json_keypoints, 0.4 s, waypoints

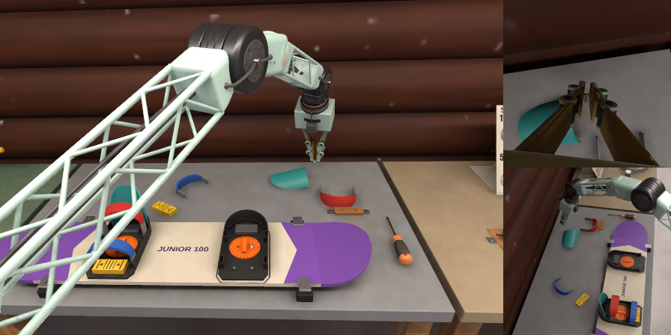R 1073 -541 79, 32 -11 -94, -30 -95 1, 9. Camera -93 -367 717, 86 5 -51, 4 -100 -3
{"arm": {"points": [1034.3, -528.4, 192.3, 1077.5, -527.4, 79.4, 1068.8, -555.2, 79.5]}}

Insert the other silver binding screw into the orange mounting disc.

{"arm": {"points": [1030.3, -527.8, 211.0, 1072.2, -530.4, 98.1, 1066.5, -549.5, 98.3]}}
